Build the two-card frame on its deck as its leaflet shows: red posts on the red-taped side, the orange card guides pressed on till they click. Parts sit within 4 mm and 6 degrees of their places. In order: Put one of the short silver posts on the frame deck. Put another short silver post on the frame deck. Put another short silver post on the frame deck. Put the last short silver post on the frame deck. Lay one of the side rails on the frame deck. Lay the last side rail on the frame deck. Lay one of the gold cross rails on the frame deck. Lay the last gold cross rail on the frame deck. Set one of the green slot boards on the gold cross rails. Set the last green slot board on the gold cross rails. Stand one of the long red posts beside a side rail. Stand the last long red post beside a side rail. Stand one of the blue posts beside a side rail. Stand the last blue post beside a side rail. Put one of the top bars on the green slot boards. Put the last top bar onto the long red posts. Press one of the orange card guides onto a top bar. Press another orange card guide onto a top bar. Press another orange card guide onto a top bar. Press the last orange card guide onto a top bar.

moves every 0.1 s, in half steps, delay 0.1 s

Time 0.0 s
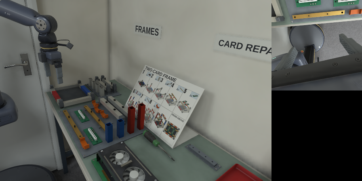C524 R410575433499600500574501432110e334481433

hold
B504496500
B513487500
B524476500
B531468500
B533466500
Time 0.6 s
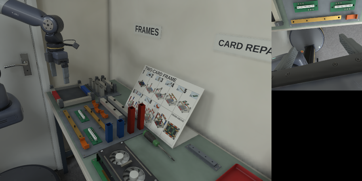C524 R420575433499600500574500432110e341481434

B529471500
B519481500
hold
hold
hold
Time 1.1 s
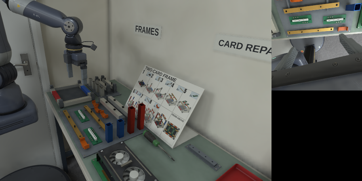C524 R435575434499600500574501432110e359481434

hold
hold
hold
hold
R499504513500496500460
R498510530500490500460
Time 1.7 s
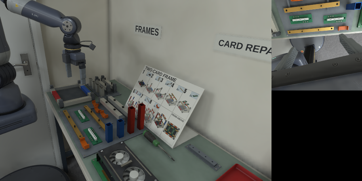C524 R435575434499600500574501432110e358481434

R495518555500482500460
R492524577500474500460
R492528591500470500460
R493532600500468500460
R491532600502468499500
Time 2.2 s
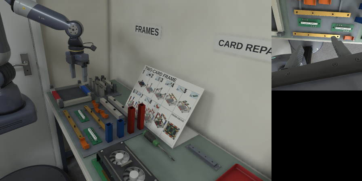C524 R433580450499600499585500447068e361481437

R489534603502466499500
R491532602502466499500
R493532602502466499500
R493532602501468502500
R492534604501468502500
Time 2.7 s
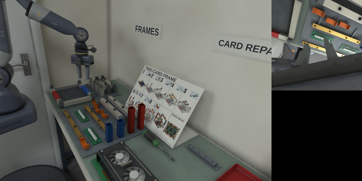C524 R431589477500600499597500475037e368483446

R492534604502466499500
R493532600502466499500
R493530600502466499500
R491532602502466499500
R491532600502468499500
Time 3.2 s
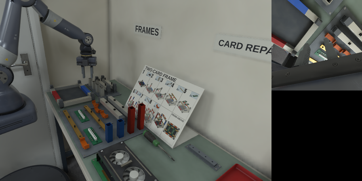C524 R429598505499600499600501507037e377490461

R493532600502468499500
R493532602502466499500
R493530600502468501500
R492530598501468502500
R491532596500468500500
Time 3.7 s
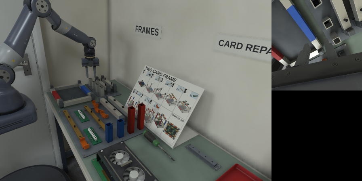C524 R427607533499600499593501537037e383501479

R493534585502472499500
R494532568502478499500
R497526540502486499500
R497522519502492499500
R499510504
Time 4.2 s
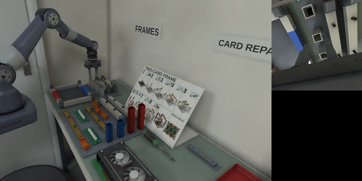C524 R425616553499600499582501557037e385513493

hold
hold
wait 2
R501498496
hold
R499496496
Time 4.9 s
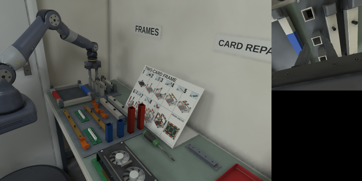C524 R425618554500600499581501558037e385514494

hold
hold
hold
R501508498
R501518498
R501532498
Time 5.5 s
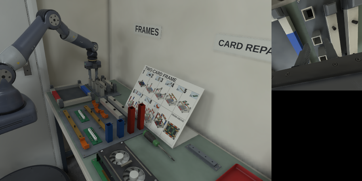C524 R425618554500600500581501558037e385514494

R501542496
R501546498
R499542498
R499534498
R499522496
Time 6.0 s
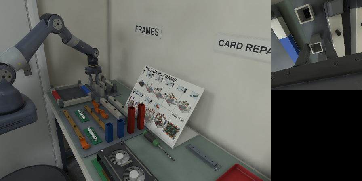C524 R425629554499600499581501558037e388520497

R499508498
hold
R499498498500500500463
R499498498
hold
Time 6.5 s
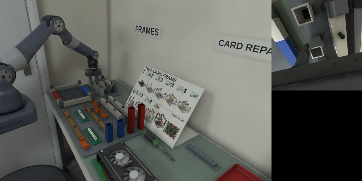C524 R425632554500600499581501558036e388521498

hold
hold
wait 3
R499484498
R498468499
R486442502
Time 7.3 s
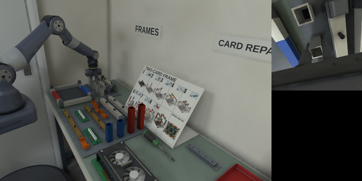C524 R425631554499600499581501558025e388521498

R472424504
R455420509
R437436513
R419462521
R410492521
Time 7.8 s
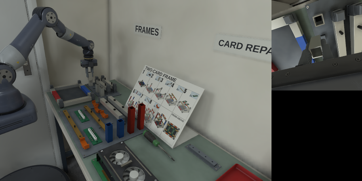C524 R416614556500600500581500558025e380511494

R416510519
R428518516
R453520509
R478518502
R491512498
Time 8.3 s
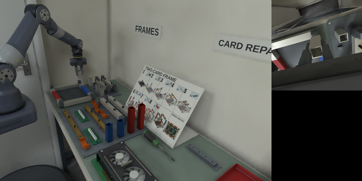C524 R396616561500600499581500558025e370509496

hold
hold
hold
R501500498
R502504499
R502508499
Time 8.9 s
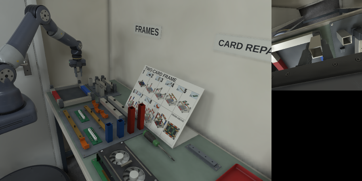C524 R395618561500600499581501558025e370510497

R502510499
R501510498
R499510498
R499510496
R501510498
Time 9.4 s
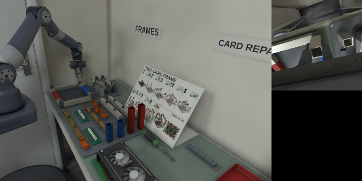C524 R395621562500600499581501558025e371511498

R501510498
R499510498
R499510498
R499510498
R501510498
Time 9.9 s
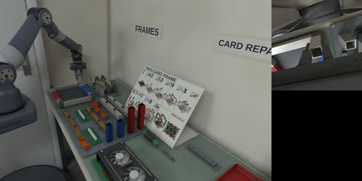C524 R395624562500600499581501558025e371513500

R501508498
hold
hold
R499500498500500500512
R499498498
hold
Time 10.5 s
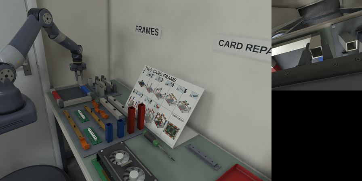C524 R395625561500600499581501558025e371513500

R501496498
hold
hold
hold
R499488498
R499474498
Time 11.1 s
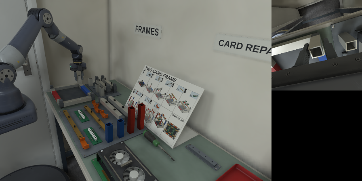C524 R396625562500600499581501558037e372513500

R501454498
R504440499
R520444505505500503500
R537462513510500507500
R558486523516500512500
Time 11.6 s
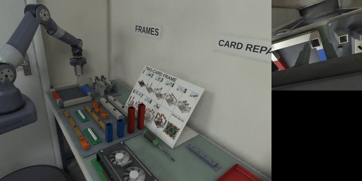C524 R397614562499600501581500558037e371509496

R570508528518498514500
R565526523517500510500
R546534516513500509500
R525530509508500506500
R511520503
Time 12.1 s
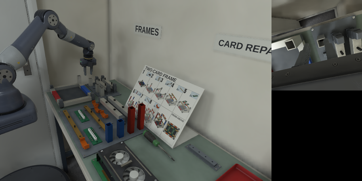C524 R412617569489598514581501559037e382516497

R502510499502500499500
hold
hold
hold
R501510498
R503526497
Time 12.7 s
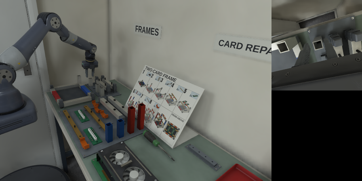C524 R414620569488598516581501558037e384518498

R501540498
R499546498
R499542498
R499528498502500499500
R499512498
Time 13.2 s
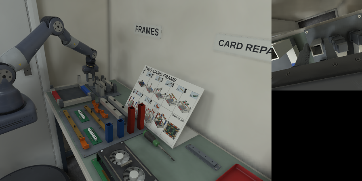C524 R414630569488598516581501558037e386523501

R501502496
hold
R499498498500500500464
hold
hold
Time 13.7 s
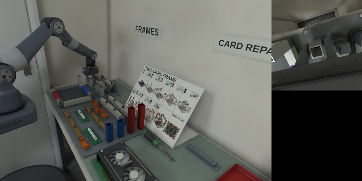C524 R414632569488598516581500558035e386524501

hold
hold
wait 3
R501486498
R501472496
R503456487
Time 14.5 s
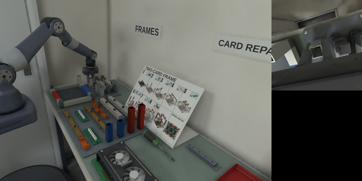C524 R414631569488598516581500558025e386523501

R505446474
R515444450
R521450428
R524456414
R525458410
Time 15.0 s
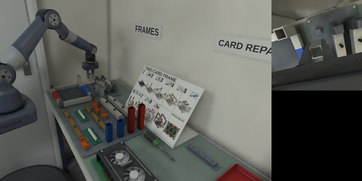C524 R416620562488598517581500558025e385512492

R526470408
R527480403498502501500
R528494401
R527502403
R527506403
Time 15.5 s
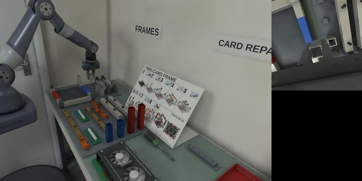C524 R424612538488598517582500558025e386501477

R527506405
R523510419
R517516435
R511518459
R506516478
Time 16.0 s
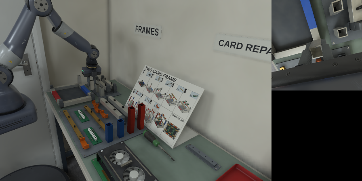C524 R431615513487598517582501558025e390498467

R500510492
hold
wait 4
R500500500
hold
hold
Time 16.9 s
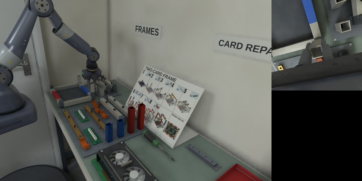C524 R432617510487598516582501558025e391498466

hold
R499500498
R499506498502500499500
R500510500
R500510500
R500510500500498500500
R498510499
